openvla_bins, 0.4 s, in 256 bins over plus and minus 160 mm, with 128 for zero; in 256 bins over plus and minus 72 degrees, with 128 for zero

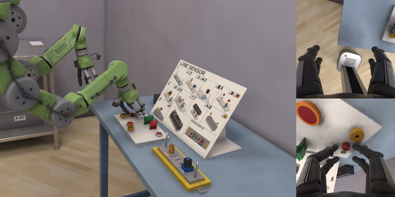R -64 58 1334, 23 69 69, -79 -28 55, 35, tips 19 -26 147, 18 25 147, -18 26 147, -18 -26 147. L -291 -67 1426, 15 93 34, 57 20 -79, 126, tips 18 74 147, 18 -74 147, -18 -74 147, -18 74 147. Base. Camera 598, 6 -92 -38

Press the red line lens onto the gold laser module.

128 128 128 128 128 128 40 128 135 128 128 121 128 128 121 128 128 136 127 128 128 128 128 128 128 255 128 128 128 128 128 128 128 128 128 128 128 128 128 128 128
